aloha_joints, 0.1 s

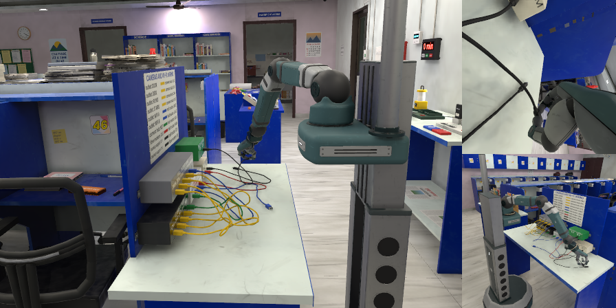R joints 66 76 68 -12 -46, 343 -672 52, -27 -46 -84, 86 -51 1, 2, tips 18 34 106, 19 58 108, 7 45 63. Torso joints 768. Base. Camera 249 1182 546, 10 -97 -24, -100 -9 -3
[1.153, 1.321, 1.189, -0.208, -0.803, 0.02, 0.018, 0.034, 0.106, 0.019, 0.058, 0.108, 0.007, 0.045, 0.063, 0.768, 0.000, 0.000, 0.000]

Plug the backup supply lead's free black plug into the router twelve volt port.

[1.201, 1.213, 1.291, -0.124, -0.606, 0.00, 0.018, 0.038, 0.105, 0.019, 0.053, 0.106, 0.007, 0.044, 0.064, 0.768, 0.000, 0.000, 0.000]
